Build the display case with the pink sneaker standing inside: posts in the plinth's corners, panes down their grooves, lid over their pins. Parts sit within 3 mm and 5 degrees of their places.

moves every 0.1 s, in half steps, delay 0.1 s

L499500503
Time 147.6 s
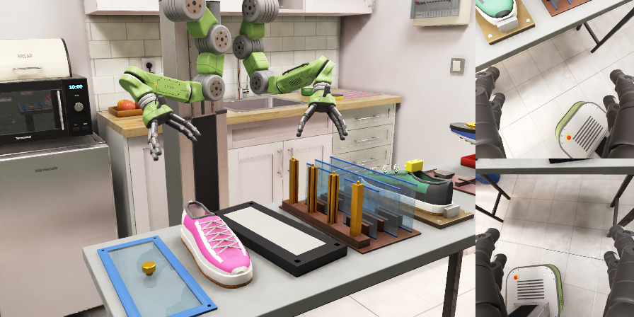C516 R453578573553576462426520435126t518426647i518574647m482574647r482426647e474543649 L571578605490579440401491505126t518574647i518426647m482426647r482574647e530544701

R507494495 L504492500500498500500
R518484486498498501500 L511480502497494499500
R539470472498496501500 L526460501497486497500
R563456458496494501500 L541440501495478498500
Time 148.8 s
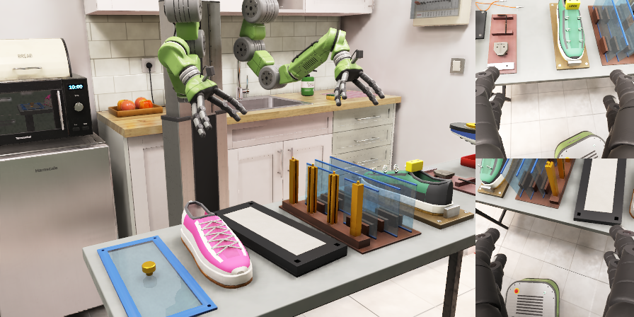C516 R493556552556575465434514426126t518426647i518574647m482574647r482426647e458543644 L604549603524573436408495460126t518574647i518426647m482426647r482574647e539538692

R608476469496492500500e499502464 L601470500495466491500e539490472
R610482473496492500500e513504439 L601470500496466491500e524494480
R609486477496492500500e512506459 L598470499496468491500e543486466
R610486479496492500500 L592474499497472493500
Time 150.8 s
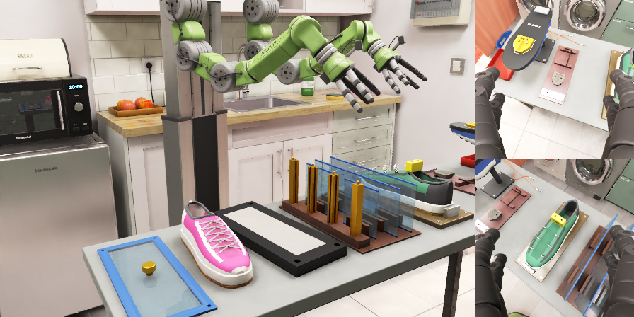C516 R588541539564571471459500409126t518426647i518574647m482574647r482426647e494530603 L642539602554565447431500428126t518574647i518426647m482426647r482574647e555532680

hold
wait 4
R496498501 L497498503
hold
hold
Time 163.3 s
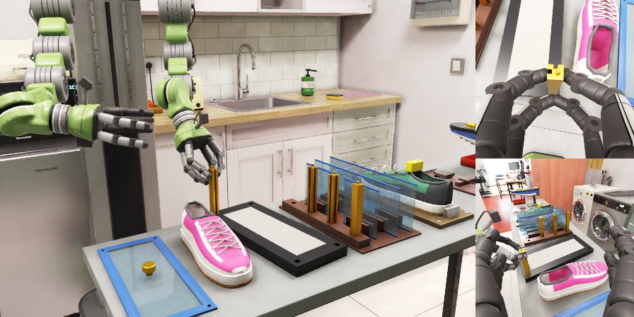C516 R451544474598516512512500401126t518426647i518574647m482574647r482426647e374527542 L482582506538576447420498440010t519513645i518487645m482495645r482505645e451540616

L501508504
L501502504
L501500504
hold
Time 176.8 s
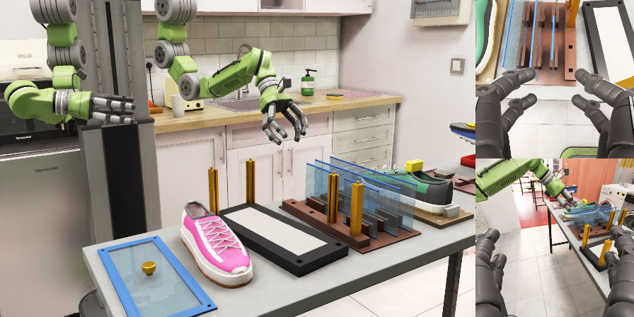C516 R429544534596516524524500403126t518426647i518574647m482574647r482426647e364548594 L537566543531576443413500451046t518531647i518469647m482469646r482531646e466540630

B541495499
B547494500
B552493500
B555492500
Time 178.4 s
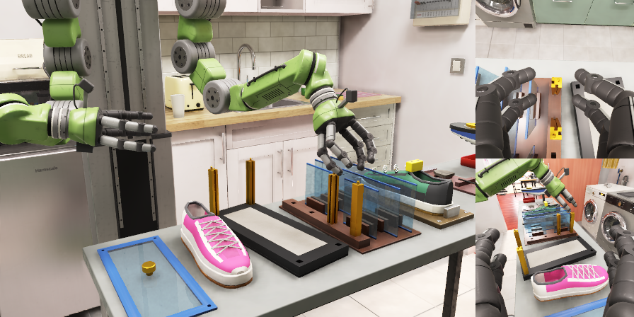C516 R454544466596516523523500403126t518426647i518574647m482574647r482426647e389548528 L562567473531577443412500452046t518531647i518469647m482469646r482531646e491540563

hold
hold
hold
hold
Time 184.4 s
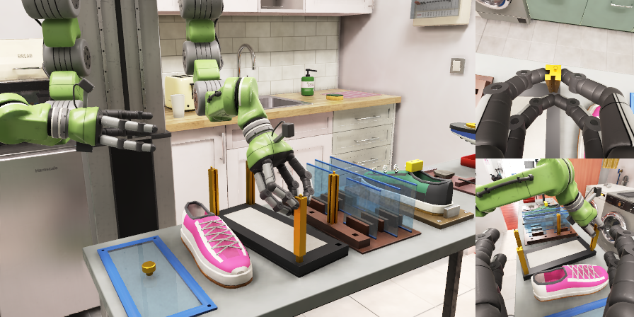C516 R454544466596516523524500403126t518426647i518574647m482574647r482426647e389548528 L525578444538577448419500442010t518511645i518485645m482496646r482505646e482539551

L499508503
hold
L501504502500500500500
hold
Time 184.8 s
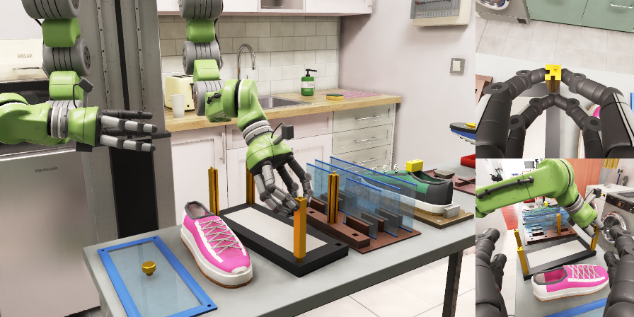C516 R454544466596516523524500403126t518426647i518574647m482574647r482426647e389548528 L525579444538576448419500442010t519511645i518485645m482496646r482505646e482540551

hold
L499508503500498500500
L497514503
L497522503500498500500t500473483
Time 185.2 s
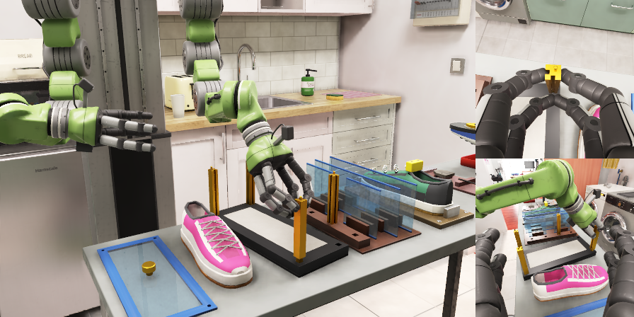C516 R454544466596516523524500403126t518426647i518574647m482574647r482426647e389548528 L525579444538576448419500441010t519511645i518485645m482496646r482505646e482540552

L499528503
L500532504
L500530504
L500524506
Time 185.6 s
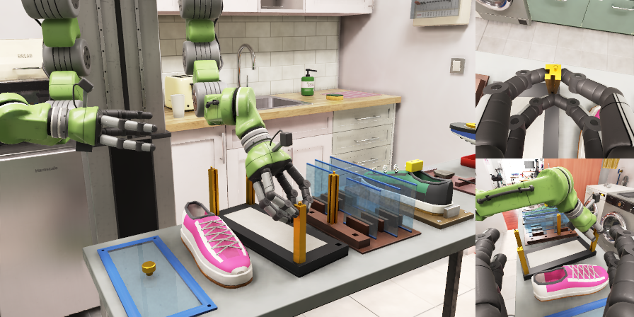C516 R454544466596516523524500403126t518426647i518574647m482574647r482426647e389548528 L525582444539575447420500440010t519511645i518485645m482496646r482505646e482541552

L500516504
L501508504
L501500502
hold
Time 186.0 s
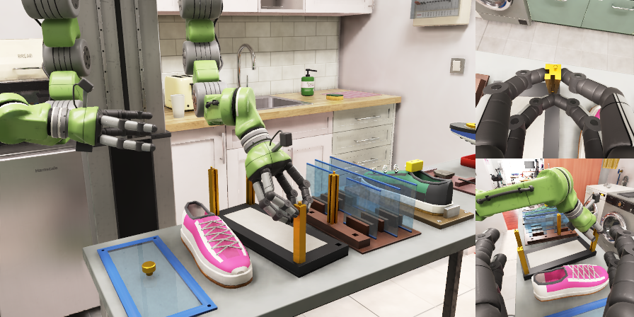C516 R454544466596516523524500403126t518426647i518574647m482574647r482426647e389548527 L525582444539575447420500440010t519511645i518485645m482496646r482505646e482541552

hold
hold
L500500504t500478488i500532482m500532478r500468478
L501500502t500492497i500512496m500512495r500488495
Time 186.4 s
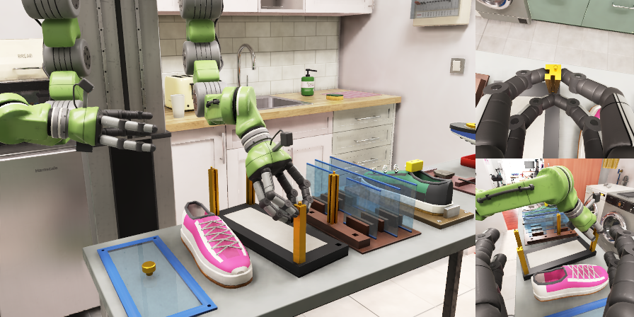C516 R454544466596516523524500403126t518426647i518574647m482574647r482426647e389548528 L525582444539576448420500441010t519511645i518485645m482495646r482505646e482541552

Lt500501500i500500501m500499500r500501500
L501496502t500501500i500499500
L499486503t500501499i500499499m500499499r500501499
L501468502t500502499i500499499m500499499r500501499
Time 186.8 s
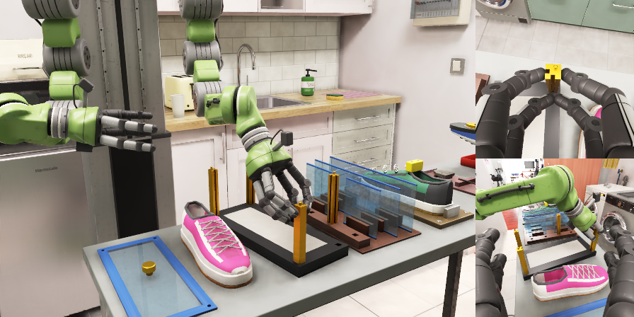C516 R454544466596516523523500403126t518426647i518574647m482574647r482426647e389548528 L525582444539576448420500441015t519513645i518482646m482493646r482507646e482540551

L502444506t500506500i500495500m500494500r500506500
L508428516503502501500t500513501i500488500m500483500r500517500
L520430535509504507500t500513502i500488501m500481501r500518501
L533442558515506511500t500508501i500493500e517484506
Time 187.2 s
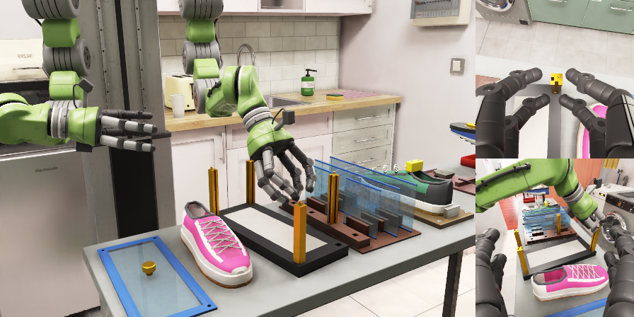C516 R454544466596516523524500403126t518426647i518574647m482574647r482426647e389548528 L526570446538577449419501441032t519523646i518475646m482483646r482517646e483538551

L546460579518506512500i500499500r500507500e520490514
L555478592518506512500i500502500r500503500
L560490599518506514500
L559498602520506514500
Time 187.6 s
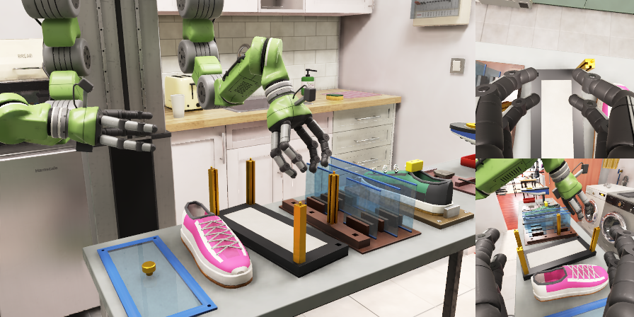C516 R454544466596516523524500403126t518426647i518574647m482574647r482426647e389548528 L536563463528586457416500445040t519528646i518472646m482473647r482527646e486536555

L558506600522508513500
L554516595521508511500
L545526577520506512500
L534532560519506510500
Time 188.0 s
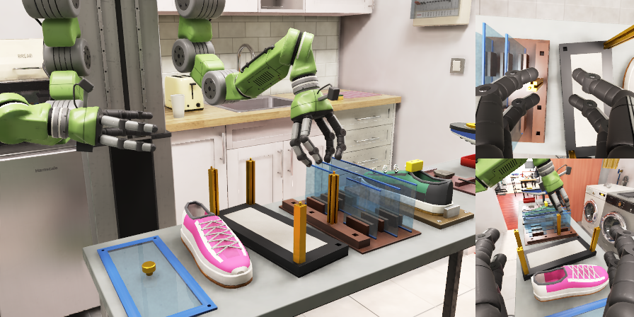C516 R454544466596516523524500403126t518426647i518574647m482574647r482426647e389548528 L547565483518593468413500450039t519528646i518473646m482473647r482527646e490533559

L523528538516504507500
L512522521510502505500
L504510509
L500502504
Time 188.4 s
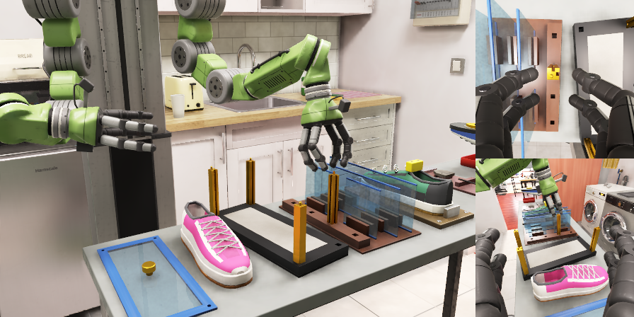C516 R454544466596516523523500403126t518426647i518574647m482574647r482426647e389548528 L552571489513596477412500452039t519528646i518473646m482473647r482527646e493532559

L497498503500500500500
hold
hold
L501512502t499498500i500502500m500503500r500498500
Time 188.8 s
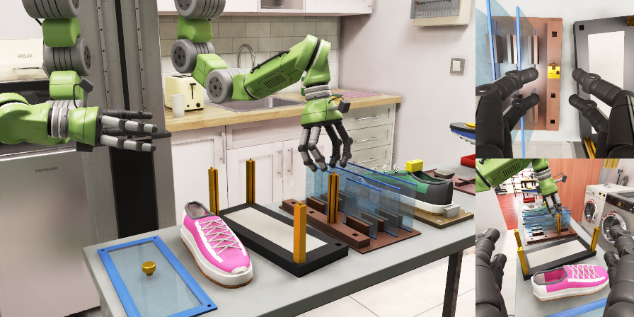C516 R454544466596516523524500403126t518426647i518574647m482574647r482426647e389548528 L552571490513596477412500452039t519528646i518473646m482473647r482527646e494532559

L501524502t499496500i500504500m500505500r500495500
L501532502t500496500m500505500
L501534502t500496500i500504500m500505500r500495500
L499528503500500500500t500496500i500504500m500505500r500495500
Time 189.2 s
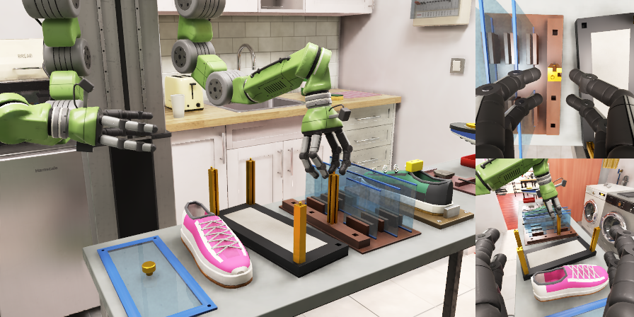C516 R454544466596516523524500403126t518426647i518574647m482574647r482426647e389548528 L552576490513596477412500452032t518524646i518476646m482477647r482523646e493534559

L499516503t500496500i500504500m500505500r500495500
L499506503t500496500i500504500m500505500r500495500
Lt500496500i500504500m500505500r500495500
Lt500496500i500504500m500505500r500495500
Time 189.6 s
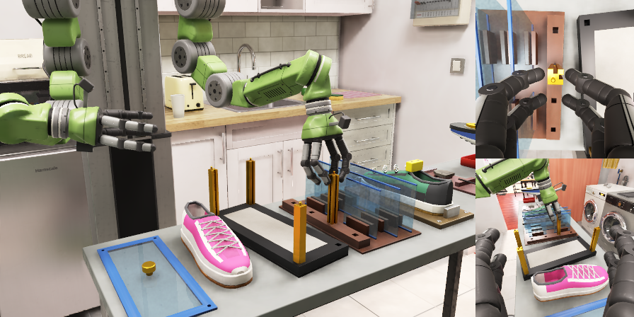C516 R454544466596516523524500403126t518426647i518574647m482574647r482426647e389548528 L552580490512597477412500452022t518519646i518481646m482483647r482517646e493535560

Lt500496500i500504500m500505500r500495500
Lt500496500i500504500m500505500r500495500
Lt500496500i500504500m500506500r500495500
Lt500501500i500499500m500506500r500495500
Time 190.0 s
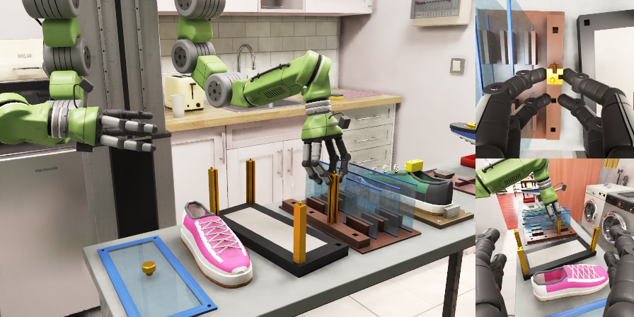C516 R454544466596516523524500403126t518426647i518574647m482574647r482426647e389548528 L552580490512597477412500452015t518515647i518484647m482489647r482511647e493535560

Lm500506500r500495500
Lr500495500
Lt500487495i500518493m500516491r500485492
Lt500475488i500534482m500531479r500470480
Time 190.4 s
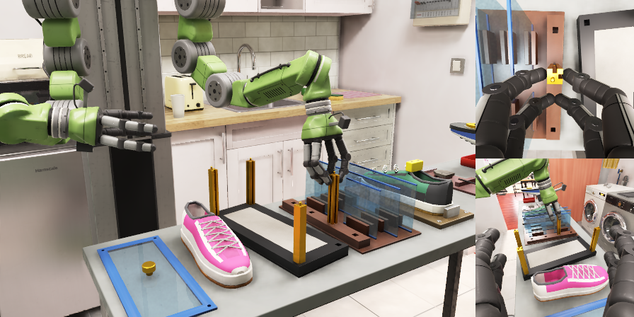C516 R454544466596516523524500403126t518426647i518574647m482574647r482426647e389548528 L552580490512597477412500452016t518515646i518484646m482494647r482507647e493535560

Lt500469482i500542472m500540467r500461468
Lm500539469r500462470
Lt500470482
L499496503i500542472
L499490503
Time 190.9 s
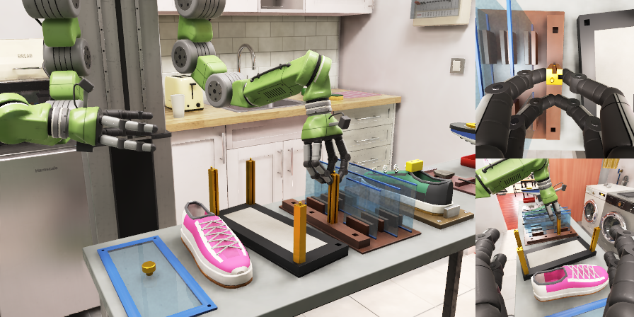C516 R454544466596516523524500403126t518426647i518574647m482574647r482426647e389548528 L552580490512597477412500452010t518512646i518486646m482496645r482505645e493535560

L498480501
L500468500500504500500
L499458498500510500500
L500456494500518500500
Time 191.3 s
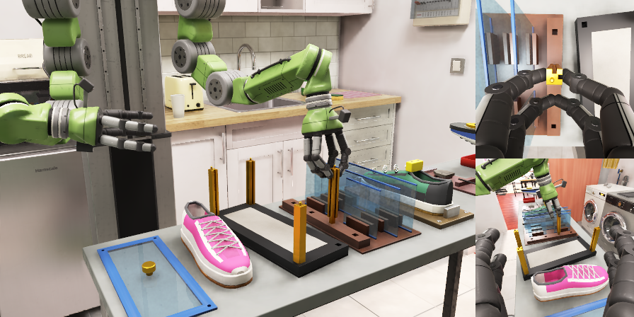C516 R454544466596516523524500403126t518426647i518574647m482574647r482426647e389548528 L552575490512597477411500454010t518512646i518486646m482496645r482505645e493534559

L498460490500526500500
L501466485500534500500
L501470480500538500500e522488479
L503478475500538500500e526488473
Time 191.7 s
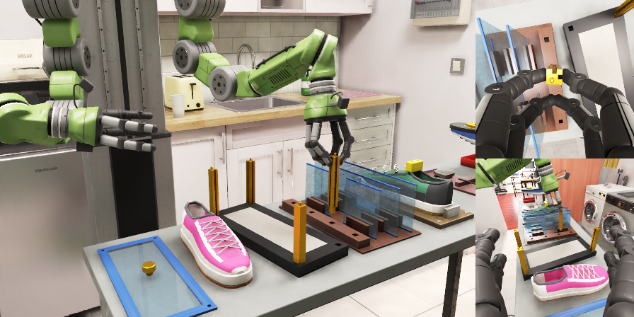C516 R454544466596516523523500403126t518426647i518574647m482574647r482426647e389548528 L552568487507597475404500473010t518512646i518486646m482496645r482505645e496530557

Re499500498 L505484468500538500500e531488469
L509488462500538500500
L509494462500538500500
L508498460498538501500
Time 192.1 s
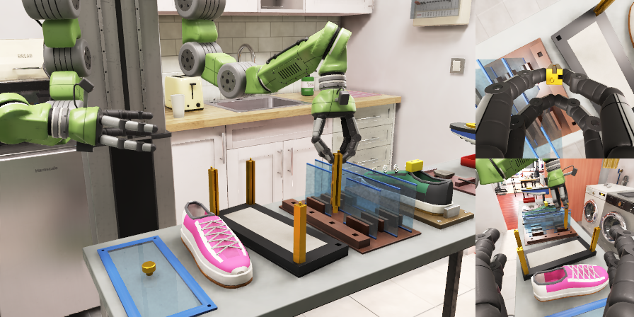C516 R454544466596516523523500403126t518426647i518574647m482574647r482426647e389548528 L553565480500597475400500501010t518512646i518486646m482496645r482505645e502527550

L508500460498538501500
L508504460499538498500
L506508461499540498500
L504510466500538500500
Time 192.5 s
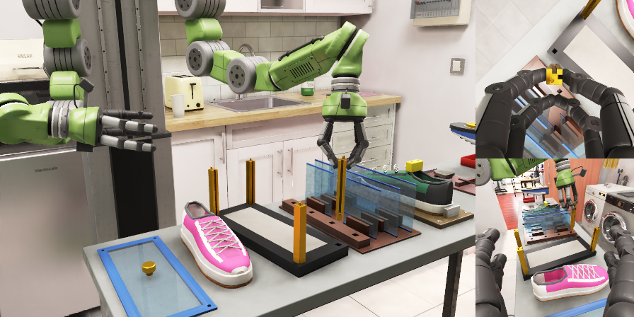C516 R454544466596516523523500403126t518426647i518574647m482574647r482426647e389548528 L555566471493597476404500529010t518512646i518486646m482496645r482505645e508524543

L504510471498538501500
L501512476497538499500
L499512481497538499500
L499512485499538498500
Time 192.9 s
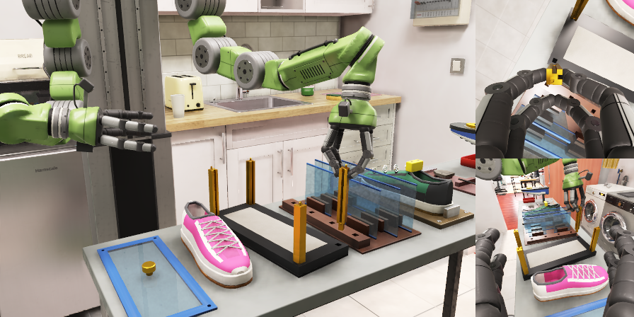C516 R454544466596516523523500403126t518426647i518574647m482574647r482426647e389548528 L556569464486597478416500555010t518512646i518486646m482496645r482505645e513520536

L498512488500538500500
L498512488500536500500
L498512490500534500500
L500508494499526498500
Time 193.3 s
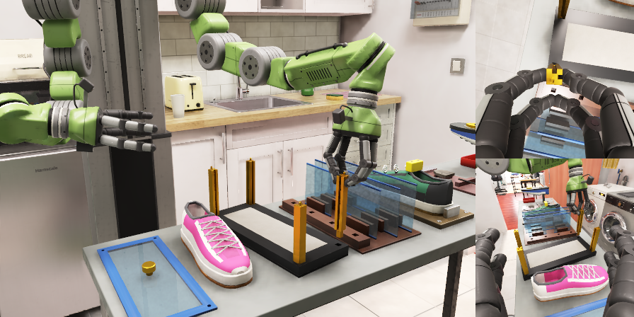C516 R454544466596516523523500403126t518426647i518574647m482574647r482426647e389548528 L555572461480597483434500575010t518512646i518486646m482496645r482505645e517517531

L499504496497516499500
hold
L497500503500502500500
hold
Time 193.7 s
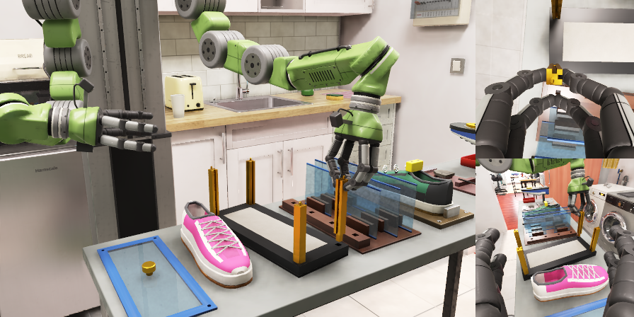C516 R454544466596516523523500403126t518426647i518574647m482574647r482426647e389548528 L555573460479597485442501582010t518512646i518486646m482496645r482505645e518516529

L499498503
hold
L499504503
L498512505
L498514505
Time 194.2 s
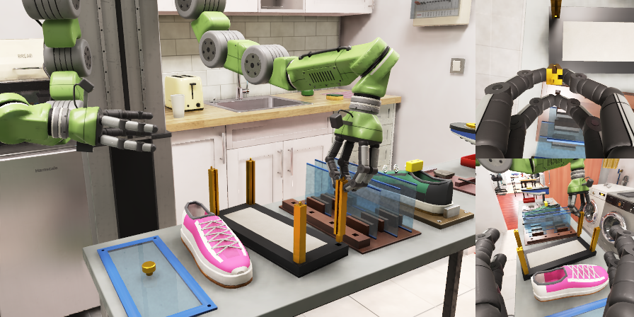C516 R454544466596516523524500403126t518426647i518574647m482574647r482426647e389548528 L555574461479597485442500582010t518512646i518486646m482496645r482505645e518516529

L497510503
L498508501
L498510501
hold
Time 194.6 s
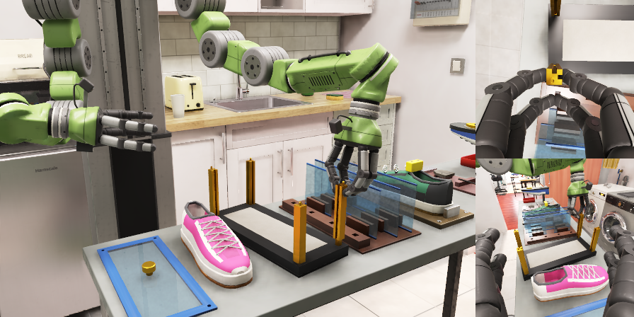C516 R454544466596516523524500403126t518426647i518574647m482574647r482426647e389548528 L555577461479597485442500582010t518512645i518486646m482496645r482505645e518517529

hold
hold
L497508503499500498500
L498516505
L498524505499500498500
